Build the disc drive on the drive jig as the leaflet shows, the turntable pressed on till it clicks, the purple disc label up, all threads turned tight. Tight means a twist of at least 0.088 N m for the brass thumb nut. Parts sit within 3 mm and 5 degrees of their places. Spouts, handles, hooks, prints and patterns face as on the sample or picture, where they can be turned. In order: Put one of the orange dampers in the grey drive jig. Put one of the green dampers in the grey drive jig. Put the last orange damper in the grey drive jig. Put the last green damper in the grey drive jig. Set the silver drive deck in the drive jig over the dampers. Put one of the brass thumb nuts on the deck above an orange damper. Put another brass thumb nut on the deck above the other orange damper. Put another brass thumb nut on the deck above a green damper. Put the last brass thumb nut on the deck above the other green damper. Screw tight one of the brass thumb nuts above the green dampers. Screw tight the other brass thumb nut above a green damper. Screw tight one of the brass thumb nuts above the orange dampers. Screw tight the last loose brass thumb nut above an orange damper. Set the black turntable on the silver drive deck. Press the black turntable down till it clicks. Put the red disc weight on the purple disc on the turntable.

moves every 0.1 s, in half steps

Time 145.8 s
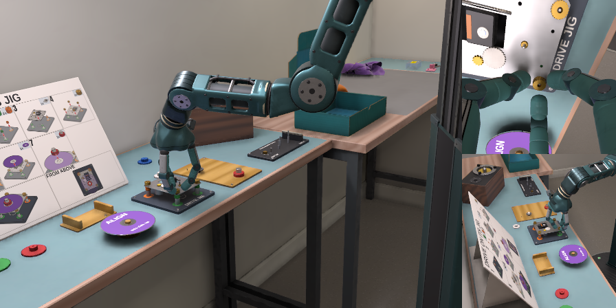C519 R461625551501600499567499426020t500481653i516509652m484509652e536564522

R499502502501432503500
R500504500501460503500
R502504501500482500500
hold
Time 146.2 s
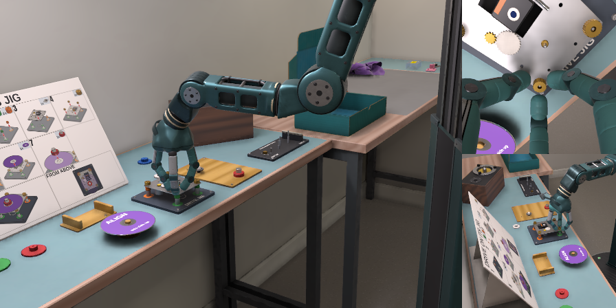C519 R461626551499600500588501452020t500481653i516509652m484509652e540565523

hold
R500502500500504500500t500503500i498499500m502499500
R500502500500508500500t500506500i496498500m504497500
R500502500500518500500
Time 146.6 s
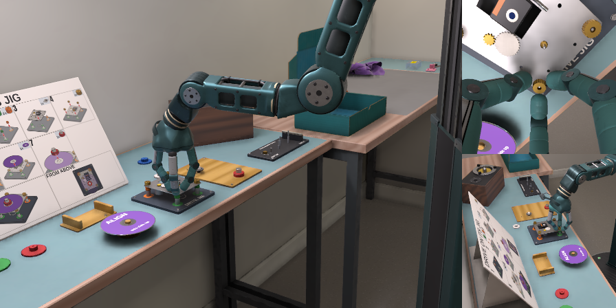C519 R461626551500600500587500451016t500484653i514508652m486508653e539565523

R500500500500530500500t500506500i496497500m505497500
R501500498500560500500t500506500i496497500m500500499
R501502498499588497500t500502499i499499499m502499499
R500502500501608498500t500505497i495497497m507496497
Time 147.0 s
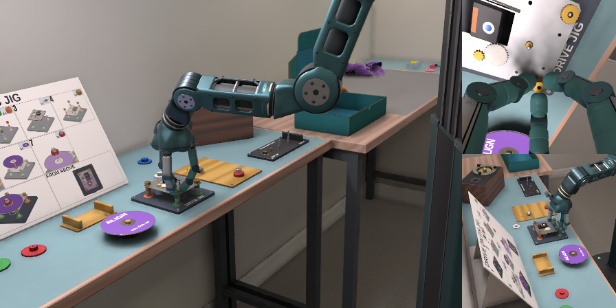C519 R461626551500600500562500421011t500487654i512507653m487508653e536564522

R500502500500614500500t500507496i493496496m509495496
R500500500500618500500
R498500499500618500500t500506497
R498500499501618498500
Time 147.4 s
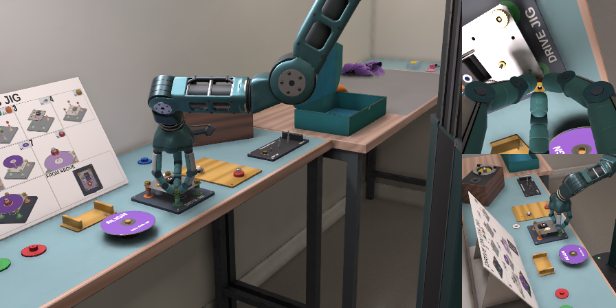C519 R461626551499600500485500401009t500488653i511507652m488507653e523558523

R498502499501618498500
R497502501498618499500
R497500501498618499500
R497500501500618500500
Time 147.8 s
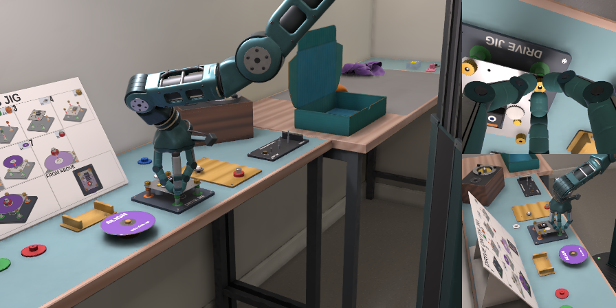C519 R461626551500600500417500444009t500488653i512507652m488507652e508547528

R497500501500618500500
R497500501499618502500
R499500502497618501500
R498502504497620501500e498478545
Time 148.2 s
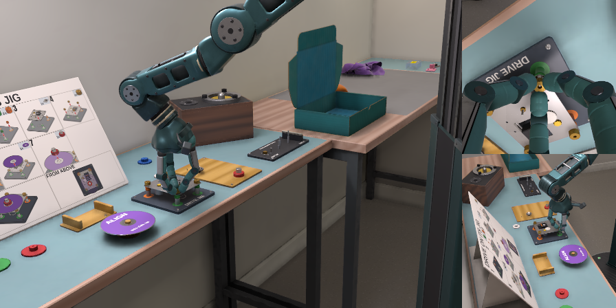C519 R461626551501600501401500512009t500488653i511507652m489506652e498534537

R498502504499622502500
R498502504499620502500i493496496m505497497
R499502502498618504500
R498502504498620504500
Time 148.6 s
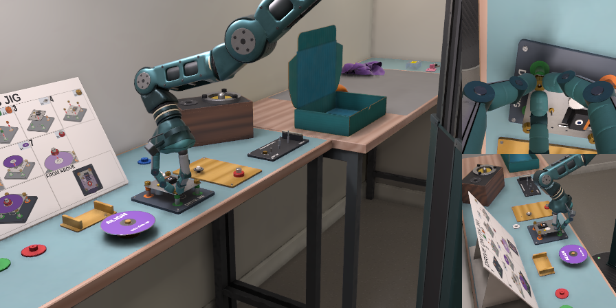C519 R461626551501600500450500587008t500488653i511506652m489506652e507544541

R498502504501620503500
R498502504501620503500
R499502502500620504500
R501502503500620504500
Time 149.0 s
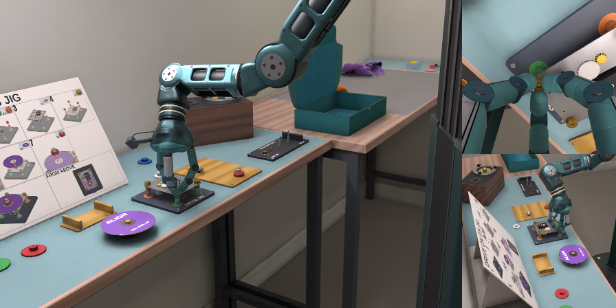C519 R461626551501600500530499595008t500488653i511506652m489506652e523556537

R501502503501620503500
R501502503501620503500
R501502503501620503500i495496497m504497498
R501502503501614503500i495496497
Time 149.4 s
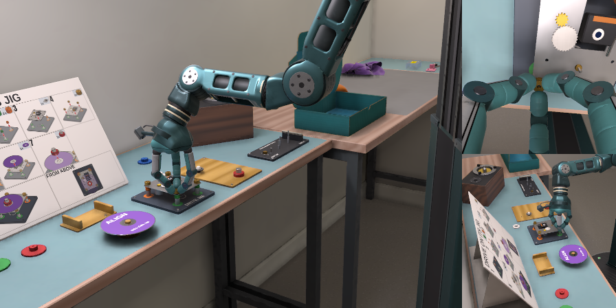C519 R461626551502600500591499542008t500488653i511506652m489506652e535563529

R501502503501608503500i495496497
R501500503503584503500i495496498m505496498
R500500500503544503500i496496498
Ri496496497m505496497
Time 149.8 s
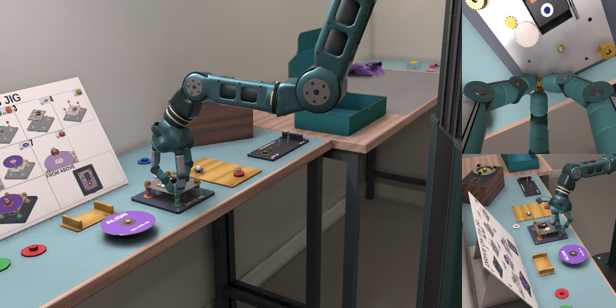C519 R461626551501600499599499488008t500488653i511506652m489507653e540565525

Ri495495497m505496497
Rt500506497i495495497m505496497
Rt500503499i498498499m503498499
R501498503t500499500i500500501m500500501
R501496503500492500500i501501500m499500500
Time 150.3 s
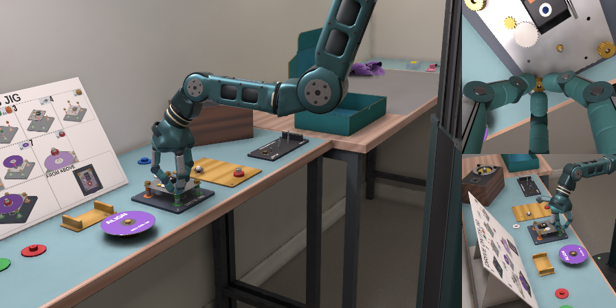C519 R461626551500600500599500486010t500487653i511507653m488507654e540565525

R500496500500478500500t500499500i501501500m499501500
R500496500500450500500t500498499i502501499m498501499
R502498501500416500500t500497500i503502500m497501500
R499500502500394500500t500495500i504502500m497502500
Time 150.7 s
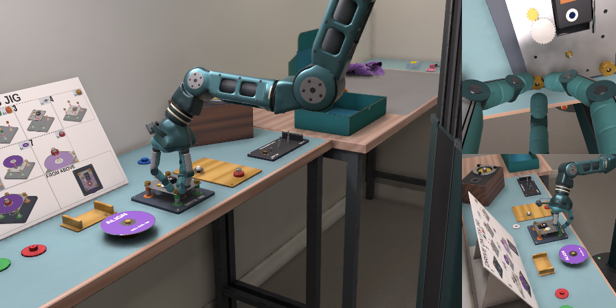C519 R461625551500600500596500529015t500484653i514508652m486508653e538565527

R497500501500386500500
R497498503500386500500
R497498501500384500500
R497498501498384499500
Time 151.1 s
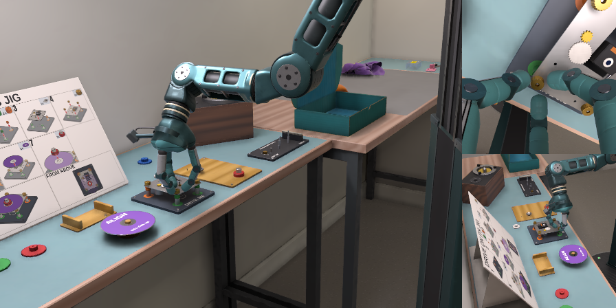C519 R461625551500600501545499589021t500481653i516509652m484509653e528559534

R500500500498384499500
R499500502498386499500
R498500499500386500500
R498498499500386500500
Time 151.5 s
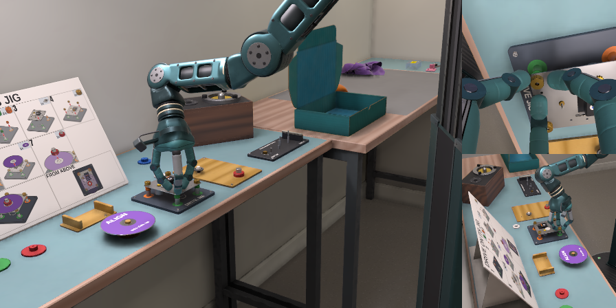C519 R461625551500600500467500594021t500481653i516509652m484509653e514549540

R501500498500384500500
R501498498500384500500
R499498497500386500500
R499498497501386498500
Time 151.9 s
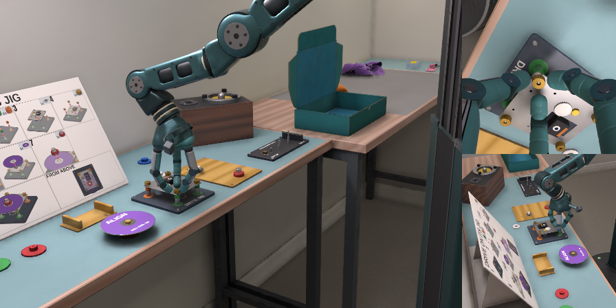C519 R461625551499600500409499542021t500481653i516509652m484509653e502539539

R500500500501384498500
R500500500501384498500
R501502498500386500500
R501500498500386500500
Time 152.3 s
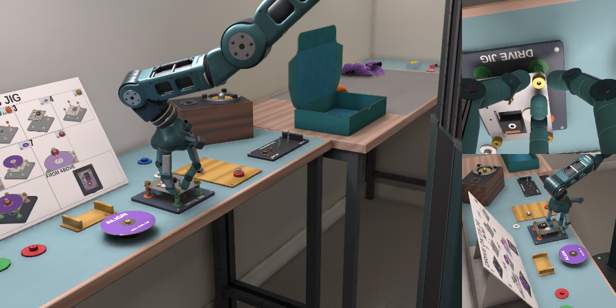C519 R461625551500600499407500463021t500481653i516509652m484509653e503543531

R503500499502386501500
R503500499502384501500
R503500499500384500500
R500500500500386500500
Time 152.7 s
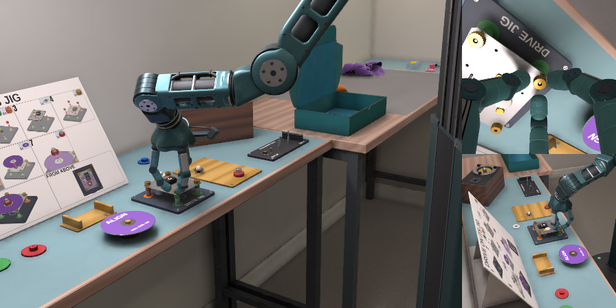C519 R461625551500600499463499407021t500481653i516509652m484509653e517555524

R500500500502386501500
R503502499502384501500
R503500499500386500500
R502500501500388500500
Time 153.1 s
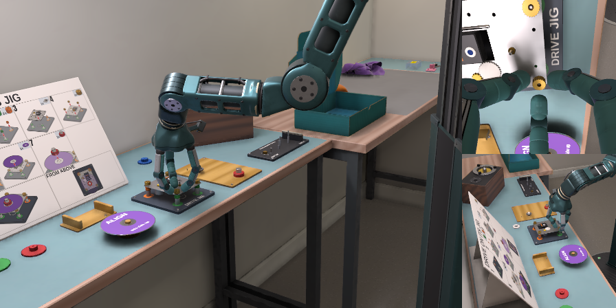C519 R461625551500600499541499409021t500481653i516509652m484509653e531562522

R502500501500388500500
R502502501501402503500
R499504502501428503500
R499504502502458501500
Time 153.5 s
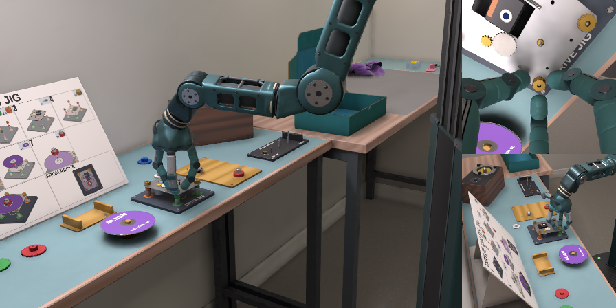C519 R461625551500600500586500449021t500481653i516509652m484509653e539565523

R499502502500480500500
hold
hold
hold
R502502501500504500500t500506499i496498500m505497499
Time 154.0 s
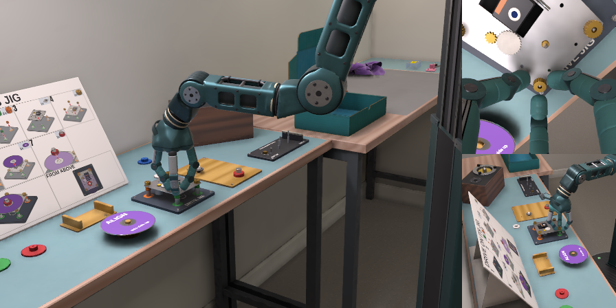C519 R461626551500600500588500453021t500481653i516509652m484509653e539565523

R502504501500508500500
R501504498500518500500t500505500i496498500m505497500
R500502500500530500500t500504500i496498500m500500499
R500500500501560498500t500499500i496498500m499500499
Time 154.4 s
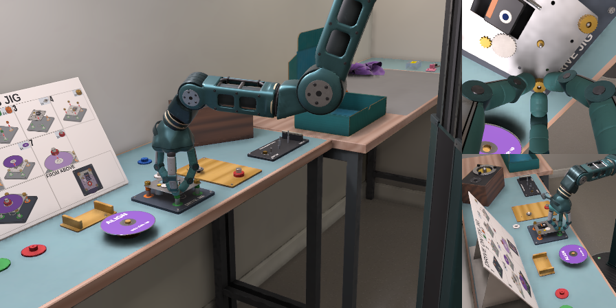C519 R461626551499600500582500443011t500487653i512507653m487507653e539565523

R500502500501588498500t500501499i498499499m503498499
R498500499500608500500t500505498i496498497m508495497
R498500499500614500500t500506497i495497496m509494496
R498500499500618500500m508495496
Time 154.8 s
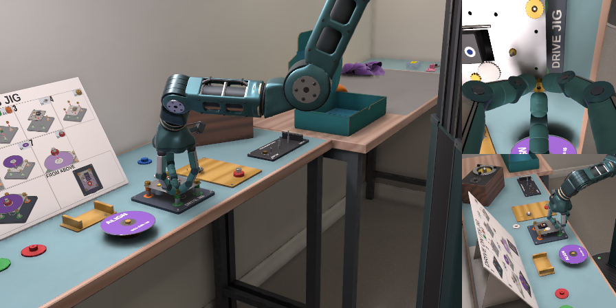C519 R461626551500600500526500404009t500488652i511506652m488507652e530562522

R497502501500618500500t500505498
R497500501500618500500
R497500501500618500500
R497500501498618499500
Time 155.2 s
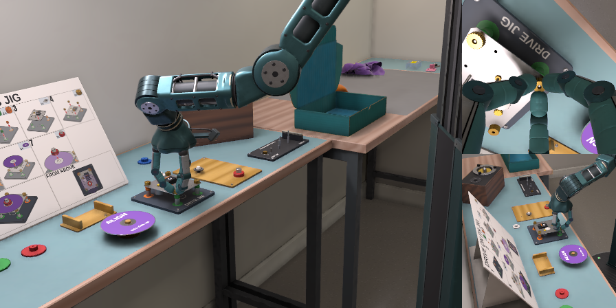C519 R461626551499600500447500415008t500488652i511506652m489506652e515554524

R497502501498618499500
R499502502498618499500
R499500502498618499500
R499500502498620499500e442418553
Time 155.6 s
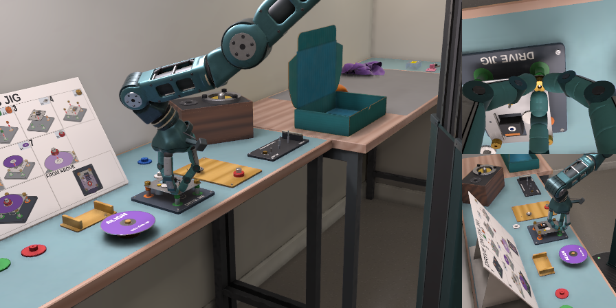C519 R461626551500600501404500471008t500488652i511507652m489506652e502541532

R499500502499620502500e455430553
R499502502499620502500i494496497m505496497e499480543
R499502502499620502500
R499502502498618504500
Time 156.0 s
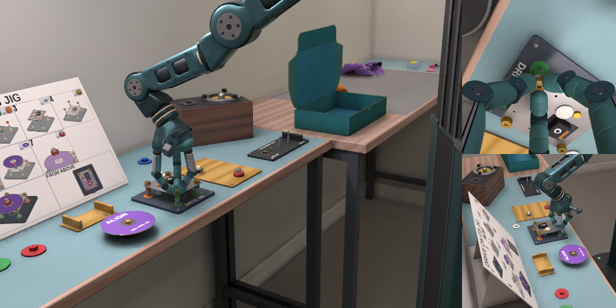C519 R461626551501600501420500560008t500488652i511506652m490506652e500536540

R499502502498618504500
R499502502498620504500
R499502502498620504500
R499502502498620504500i495496498m504497499
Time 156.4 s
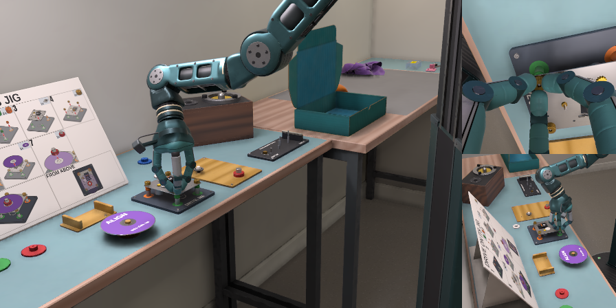C519 R461626551501600501489499599007t500488652i511506651m490506651e515550540

R499502502498620504500
R499502502501622503500
R499502502501620503500
R499504502501620503500
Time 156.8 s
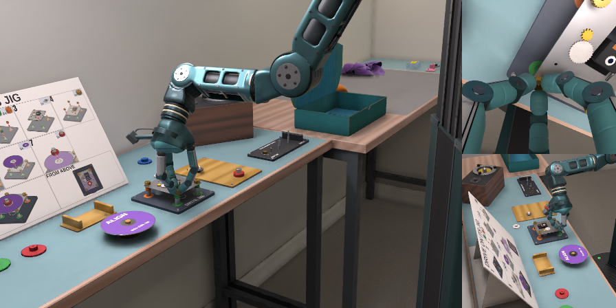C519 R461626551502600500558499581007t500488652i510506652m490506652e530560533

R501504503501620503500t500505497i496496497m504497497
R501502503501614503500i496496497m504496497
R500502500503608503500i497496497m504496497
R499502502503584503500i497497498m504497498
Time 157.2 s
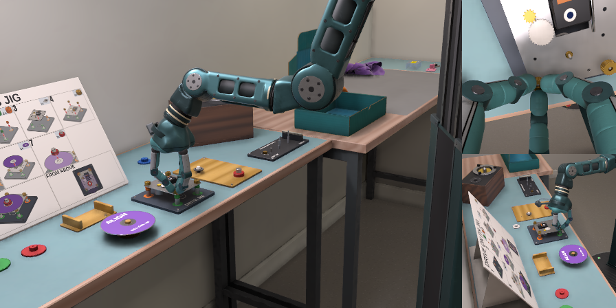C519 R461626551502600499599498514006t500488652i509505651m490506652e538564526

R499502502502544505500i498497499m504496498
Rt500505498i498497499m504496498
Ri497497498m504496497
Ri497496498m504496497
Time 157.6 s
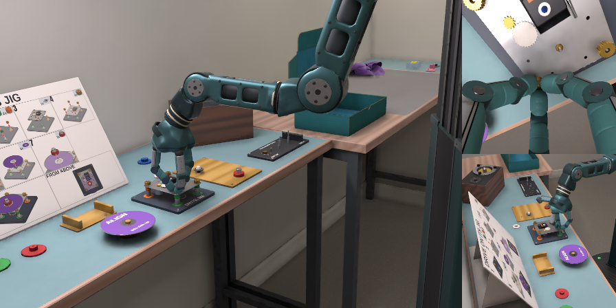C519 R461626551500600500599500486005t500489651i509505651m490506652e540565525

R499502502t500502499i499498499m502498499
R499500502t500499500i500500501m500500501
R499498502500492500500i501501500m499501500
R499496502500476500500t500498500i502501500m499501500
R499496502500448500500t500498500i502501500m498501500
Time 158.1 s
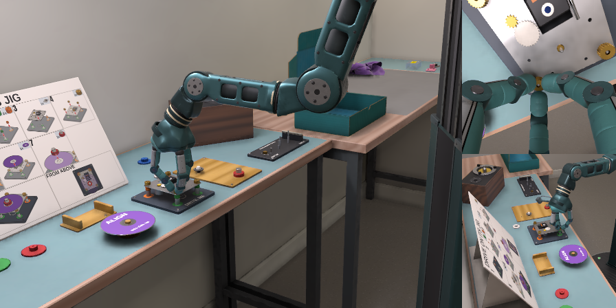C519 R461625551500600500600500492009t500487651i511506651m488507652e540565525

R500498500500416500500t500497500i503502500m498501500
R500498500500394500500t500496500i504502500m496502500
R497498501499386502500t500496501i503502501
R497498503499386502500i503502501
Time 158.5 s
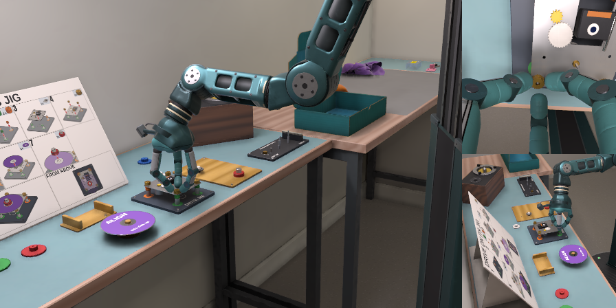C519 R461625551501600500583499556017t500483652i514508652m485509652e534562531

R497500503499384502500
R497500501500384500500
R500500500500386500500
R500498500500386500500
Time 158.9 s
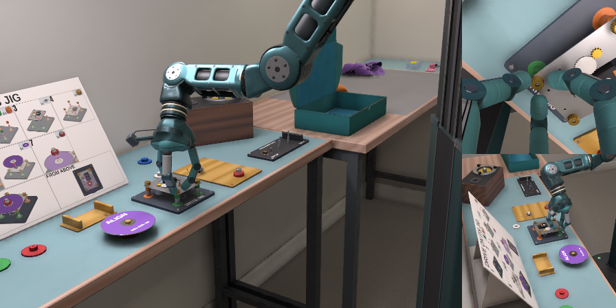C519 R461625551500600501527500596020t500482652i516509652m484509652e521555538

R500500500498384499500
R498498499499384497500
R498498499501386498500
R499500497500386500500
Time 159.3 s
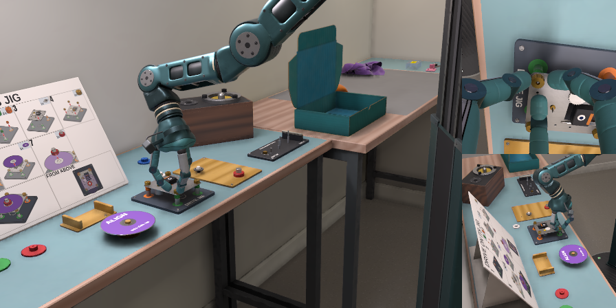C519 R461625551500600500449500586020t500482652i516509652m484509652e506542541

R501500498500386500500
R501498498500384500500
R501500498500386500500
R501500498501384498500
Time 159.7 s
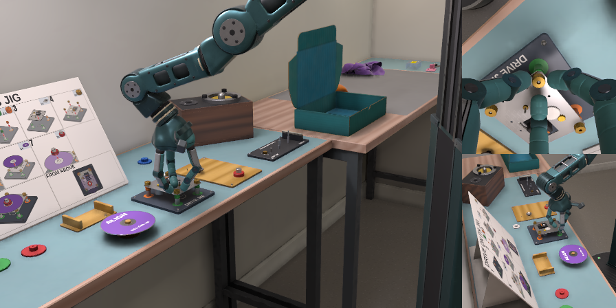C519 R461625551499600500401499512020t500482652i516509652m484509652e500537536

R501500498501386498500
R501500498502386501500
R503502499502386501500
R503500499500384500500
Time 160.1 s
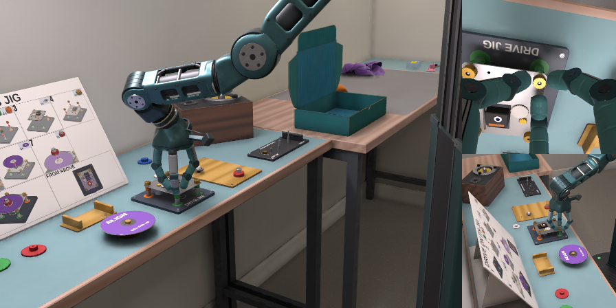C519 R461625551500600500422499437020t500482652i516509652m484509652e509549527

R500500500500384500500
R503500499500384500500
R503502499502386501500
R503500499502386501500
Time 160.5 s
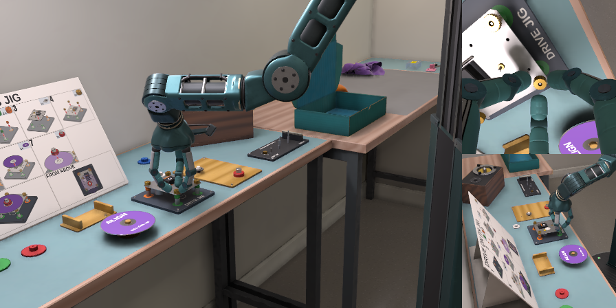C519 R461625551500600499492499400020t500482652i516509652m484509652e524559523

R503500499500386500500
R502500501500386500500
R499500502500388500500
R499502502501402503500
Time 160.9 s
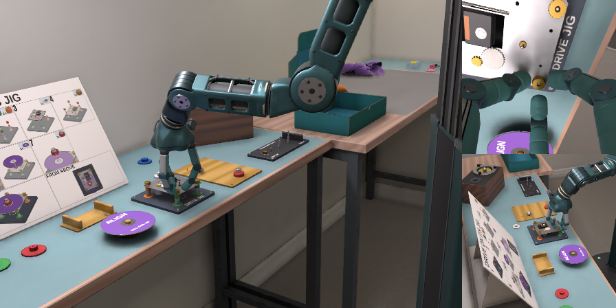C519 R461625551501600500558499419020t500482652i516509652m484509652e536564522

R499504502501430503500
R501506503501458503500
R499504502500480500500
R500502500
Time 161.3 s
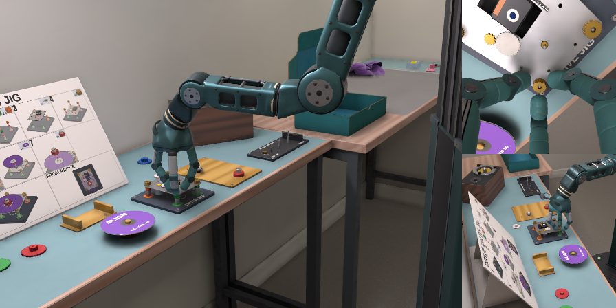C519 R461626551500600500588500453020t500482652i516509652m484509652e540565523

hold
hold
R502502501500504500500t500505500i496498500m504498500
R502502501500508500500
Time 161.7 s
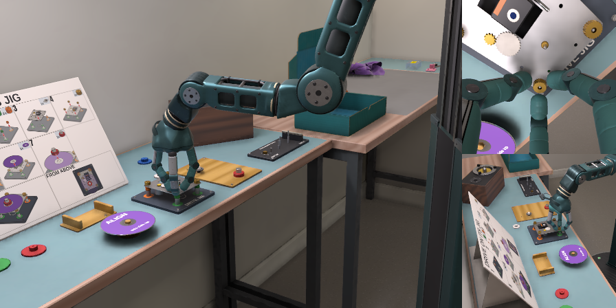C519 R461626551500600500587500452016t500484652i515509653m486508653e539565523

R501502498500518500500t500505500i496497500m504497500
R501500498500530500500t500505500i495497500m501500500
R500502500500560500500t500501500
R500502500500588500500t500505497i493496496m508496496
